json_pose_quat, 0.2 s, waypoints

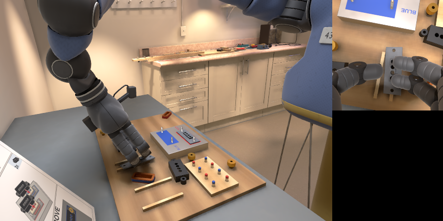R 682 -124 35, -40 -8 -91, -19 98 0, 12, tips 0 -18 159, 15 17 160, -15 17 160. Camera 749 333 319, -30 -89 -36, -94 34 -6
{"arm": {"position": [0.682, -0.124, 0.035], "rotation": [0.206, 0.095, -0.974, 0.022], "gripper": 0.012, "thumb": [0.000, -0.018, 0.159], "index": [0.015, 0.017, 0.160], "middle": [-0.015, 0.017, 0.160]}}

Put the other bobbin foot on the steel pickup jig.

{"arm": {"position": [0.682, -0.125, 0.033], "thumb": [0.000, -0.017, 0.159], "index": [0.015, 0.016, 0.160], "middle": [-0.015, 0.016, 0.160]}}
